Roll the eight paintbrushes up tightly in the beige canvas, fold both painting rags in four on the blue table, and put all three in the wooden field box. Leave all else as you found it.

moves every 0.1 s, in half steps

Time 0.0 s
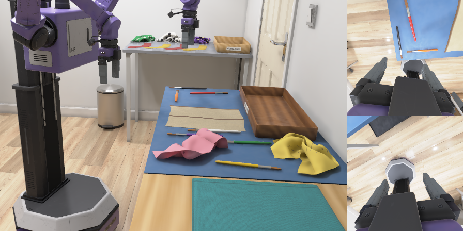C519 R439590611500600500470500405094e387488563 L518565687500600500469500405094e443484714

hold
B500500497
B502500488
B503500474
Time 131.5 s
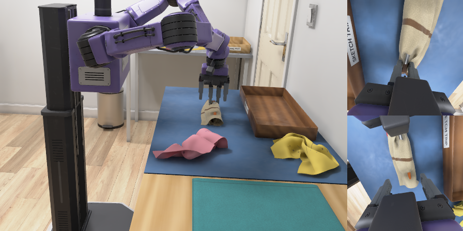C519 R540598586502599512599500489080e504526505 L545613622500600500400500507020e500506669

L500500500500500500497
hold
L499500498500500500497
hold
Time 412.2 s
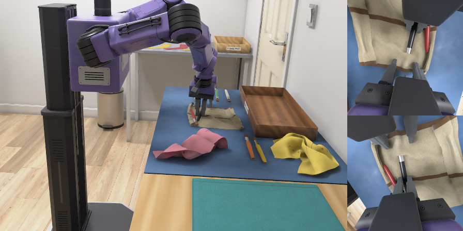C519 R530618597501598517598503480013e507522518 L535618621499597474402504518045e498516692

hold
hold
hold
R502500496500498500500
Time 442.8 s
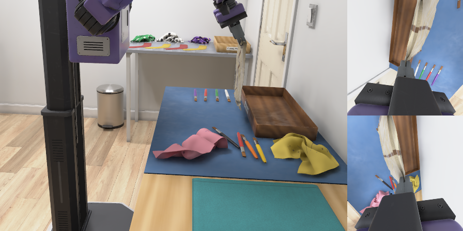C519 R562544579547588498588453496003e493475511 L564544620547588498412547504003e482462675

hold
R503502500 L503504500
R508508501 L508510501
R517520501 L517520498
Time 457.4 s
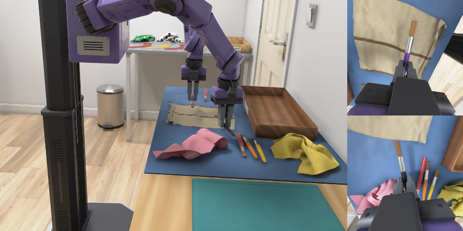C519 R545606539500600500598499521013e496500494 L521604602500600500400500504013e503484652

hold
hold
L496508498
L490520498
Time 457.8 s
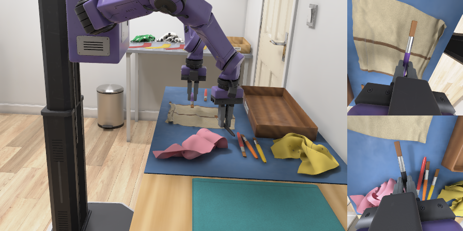C519 R545607539500600501598499521013e496500494 L521604601500600500400500504013e503484652

L485534495
L481542493
L481548490
L483550493
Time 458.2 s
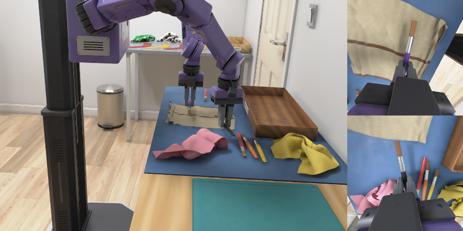C519 R545607539500600500598499521013e496500494 L518611600500600500400500504013e504488647

L489546494
L493538498
L496524498
hold
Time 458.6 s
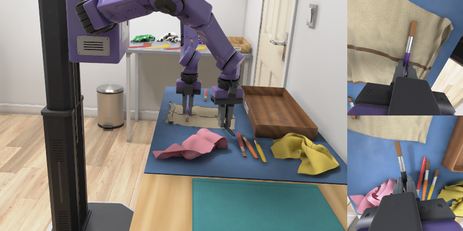C519 R545607539500600500598499521013e496500494 L517617600500600500400500504013e505492643

hold
hold
L500500500500500500509
hold
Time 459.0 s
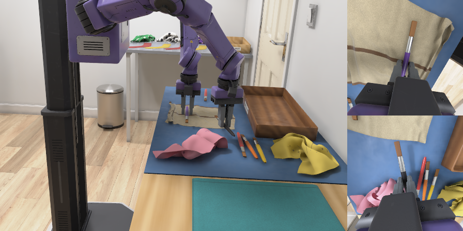C519 R545607539500600500598499521013e496500494 L517618599500600500400500504022e505492643

hold
hold
hold
hold
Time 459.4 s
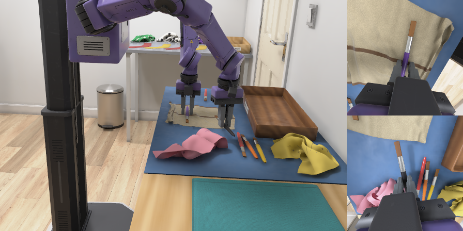C519 R545607539500600501598499521013e496500494 L517618599500600500400500504022e505492643

hold
L501490504
L502480509
L506462522e495472534
R500498503500502500500 L510450536e493464553
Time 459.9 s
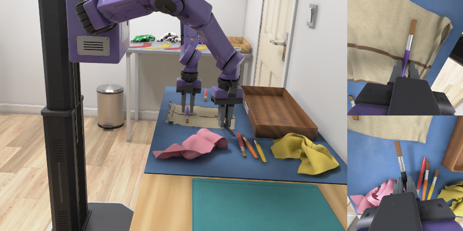C519 R545607539500600501598499521013e496500494 L517615601500600500400500504022e505490645

R496498511 L519446558500502500500e492462573
R493496525500504500500 L526450578e491464584
R484494546500506500500 L530462593e491472590
R478492567500508500500 L533470599500502500500e489480591
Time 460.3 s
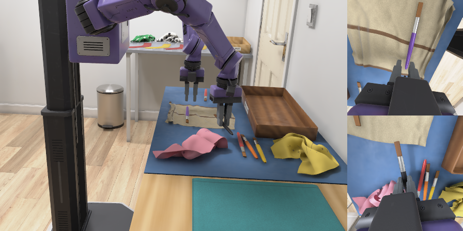C519 R544606543500600501598499518013e497499495 L521607612500600500400500505022e503483658

R472492583500510500500 L534480600e489490591
R468492591500510500500 L535486602e487496588
R465496594500510500500 L535494602e487502586
R464498595500510500500e527490561 L535498602503502500500e484508583
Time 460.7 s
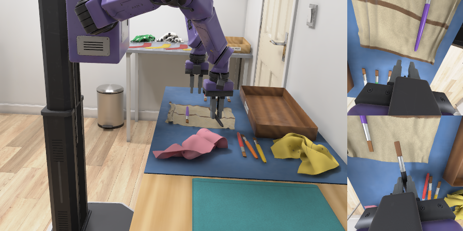C519 R539605557501600500599499513013e502496504 L527604629500600499400500506022e501482674

R461502595500510500500 L535502602e483512578
R461504595501510502500 L537506603
R462506594501510502500 L535512602500502500500
R462510594501510502500 L535516602500502500503
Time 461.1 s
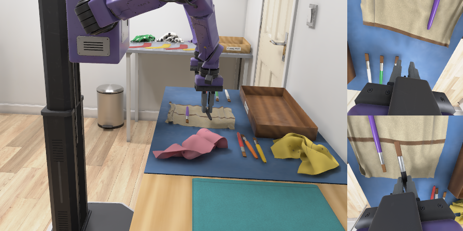C519 R533605571500600500600500507013e506495516 L532604644500600500400500507022e498485687

R464516595500510500500e523506581 L534522600
R464520592500510500500 L534526597
R468528589500510500500 L529532589
R473530579502510499500 L526536576502502499500
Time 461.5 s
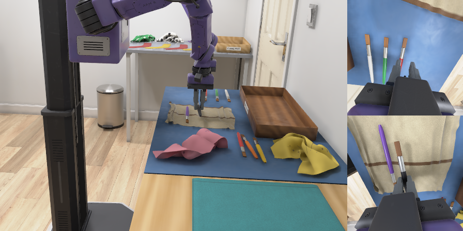C519 R526609589500600500600500501013e509496530 L538609663500600499400500508025e495490697

R480530560502510499500 L519532555
R487522540 L512524535
R494514521501504502500 L506514516
hold
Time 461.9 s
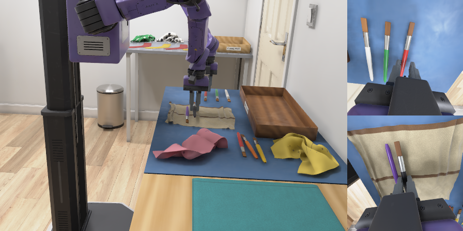C519 R524613597500600500600500496013e511498539 L541614671500600500400500509025e495494700

hold
hold
hold
R500508500 L500508500e500510506
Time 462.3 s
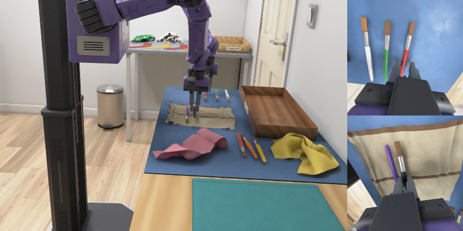C519 R524613597500600500600500496013e511499539 L541614671500600500400500509025e495494700

R500516500 L500518500e505518503
R499524498 L500526500e508520501
R500524500 L500528500
R500518500 L500520500
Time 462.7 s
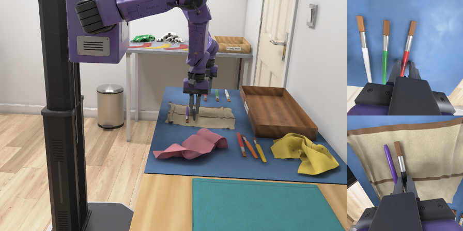C519 R524616597500600500600500496013e511501540 L541617671500600500400500508025e497497700

R500510500
hold
hold
hold
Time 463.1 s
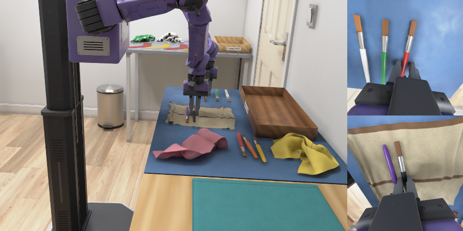C519 R524618597500600500600500496013e511502541 L541619671500600500400500508025e497498700

R500500500500500500507 L500500500500500500497
hold
L500500500500500500497
hold
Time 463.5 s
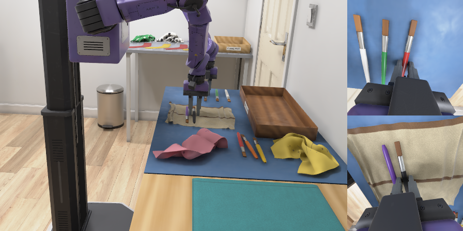C519 R524618597500600500600500496020e511502541 L541619671500600500400500508019e497498700

L499500498500500500497
R502500499
L499500498500500500497
hold
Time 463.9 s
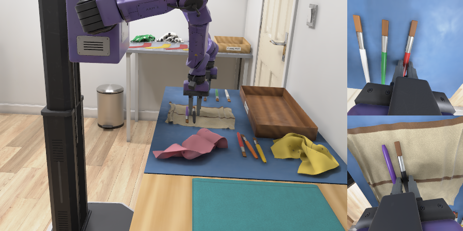C519 R524618597500600500600500496020e512502541 L541619671500600500400500508014e497498700

L500500500500500500497
hold
L500500500500500500497
L500500500500500500497
L500500500500500500497
hold
R500498500 L500498500
R500490500 L499492498
R502480496 L499484496
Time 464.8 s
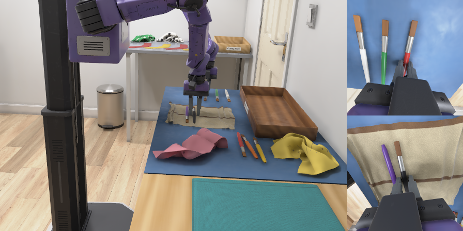C519 R524618597500600500600500496020e511502541 L541619671500600500400500509013e497498700

R507462486e495480476 L494472484
R515448471e490468458 L491460468500498500500
R525438452e486462438 L482456446
R532438433500502500500e481460426 L478458429
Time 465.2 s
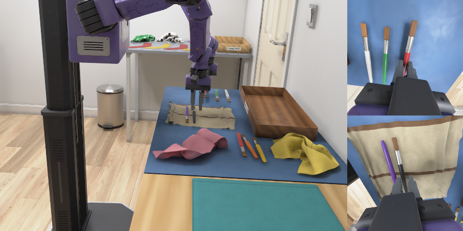C519 R526610594500600500600500496020e510497535 L540613667501600500400501508013e496493698

R538446416e479470415 L473466417
R540456406e476480412 L472474413
R544468401e475488413 L472478410500498500500
R545476400e474496419 L471484411
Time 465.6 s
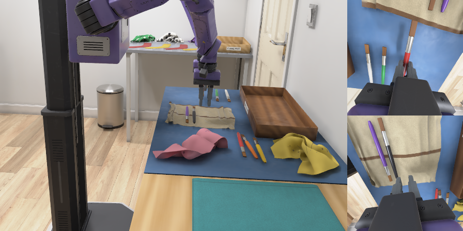C519 R533602579500600501600500495020e506493520 L535608652501600500400501507013e498487690

R544486398e474502422 L471486411
R545492397e474508427 L469490410498498501500
R544498395e473512433 L471494409
R545502397e475518437 L471498409
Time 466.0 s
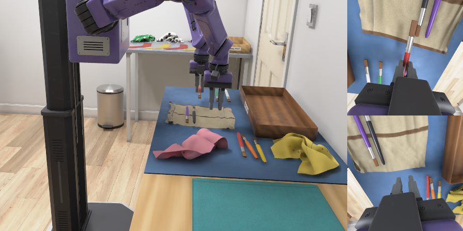C519 R541600562500600501600500495020e502494507 L530606637500600500400500506013e501484679

R544508395 L471500409
R545514397 L471502409
R543520397 L471504409500498500500
R541526398 L474508409
